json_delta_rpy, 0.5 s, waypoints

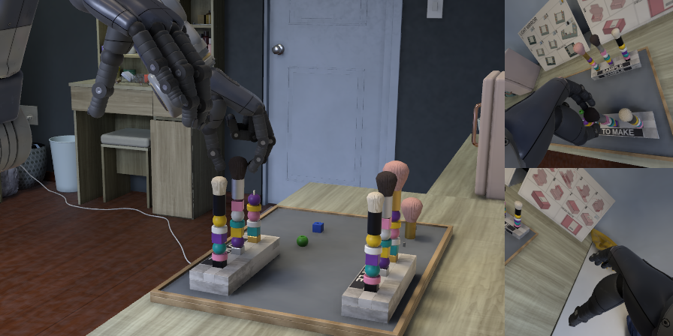R 460 -245 1098, 0 0 -100, 100 0 0, 96, tips 15 -12 123, 21 106 124, 4 106 125, -13 107 122, -28 104 102. L 415 75 978, 0 0 -100, -91 -41 0, 31, tips 15 -24 124, 24 -70 125, 6 -70 125, -10 -41 66, -21 -39 60. Base. Camera 822 -856 1198, -37 90 -22, 92 38 1

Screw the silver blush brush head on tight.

{"right": {"position": {"x": 0.1, "y": -0.1, "z": -0.1}}, "left": {"position": {"x": 0.4, "y": 0.0, "z": -0.1}, "rotation": {"roll": 0.1, "pitch": 0.1, "yaw": -0.2}, "grip": 0.19, "thumb": {"thumb_x": 0.1, "thumb_y": -5.2, "thumb_z": 0.6}, "index": {"index_x": 0.0, "index_y": 7.8, "index_z": 0.0}, "middle": {"middle_x": 0.0, "middle_y": 9.1, "middle_z": 0.1}, "ring": {"ring_x": 0.0, "ring_y": 0.0, "ring_z": 0.1}, "little": {"little_x": 0.7, "little_y": -0.1, "little_z": -0.7}}, "base": {"forward": -0.1, "left": 0.0, "turn_left": 0.0}}
